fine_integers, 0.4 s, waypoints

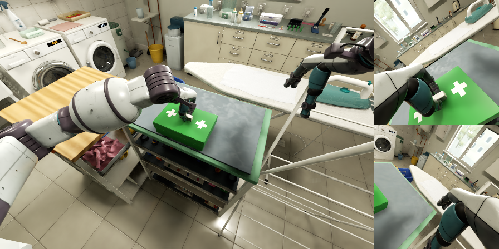R 606 -283 276, 0 0 -100, 100 0 0, 119, tips 21 -14 152, 30 130 154, 6 130 155. L 634 74 111, 2 1 -100, -95 32 -1, 12, tips 21 -39 153, 29 -72 155, 6 -72 155. Camera 194 10 575, 64 9 -77, 14 -99 0
60614,-28255,27602,22214,22206,3,11900,2126,-1356,15191,2996,12957,15361,573,13025,15452,63376,7447,11089,-18193,25375,-68,1220,2143,-3941,15286,2942,-7169,15452,627,-7234,15455

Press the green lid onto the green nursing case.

60637,-28244,27676,22210,22204,5,11900,2125,-1353,15192,2996,12954,15362,572,13023,15453,63364,7495,11126,-18182,25313,-247,1467,2097,-3876,15293,2952,-7294,15475,625,-7355,15480
